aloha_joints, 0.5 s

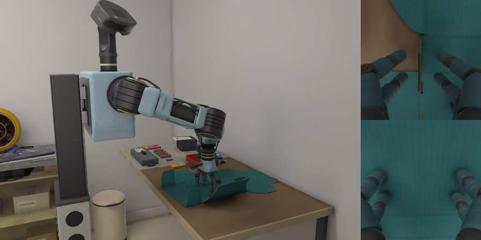R joints 70 11 -105 74 75 -67 -27, 456 -15 15, 0 0 -100, -8 100 0, 95, tips 19 -56 131, 19 55 131, -19 55 131, -19 -56 131. L joints 78 28 -106 81 -109 62 -24, 542 126 62, 21 2 -98, 8 -100 0, 39, tips 19 28 131, 19 -27 131, -19 -28 131, -19 28 131. Torso joints 769. Base. Camera -161 -1110 541, 40 90 -17, 91 -41 -1
[1.364, 0.480, -1.848, 1.411, -1.910, 1.085, -0.417, 0.35, 0.019, 0.028, 0.131, 0.019, -0.027, 0.131, -0.019, -0.028, 0.131, -0.019, 0.028, 0.131, 1.229, 0.197, -1.829, 1.287, 1.316, -1.174, -0.466, 0.85, 0.019, -0.056, 0.131, 0.019, 0.055, 0.131, -0.019, 0.055, 0.131, -0.019, -0.056, 0.131, 0.769, 0.000, 0.000, 0.000]

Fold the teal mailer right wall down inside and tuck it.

[1.354, 0.470, -1.848, 1.384, -1.908, 1.075, -0.430, 0.36, 0.019, 0.028, 0.131, 0.019, -0.028, 0.131, -0.019, -0.028, 0.131, -0.019, 0.028, 0.131, 1.214, 0.184, -1.835, 1.258, 1.315, -1.164, -0.477, 0.85, 0.019, -0.053, 0.132, 0.019, 0.058, 0.131, -0.019, 0.056, 0.131, -0.019, -0.054, 0.132, 0.768, 0.000, 0.000, 0.001]
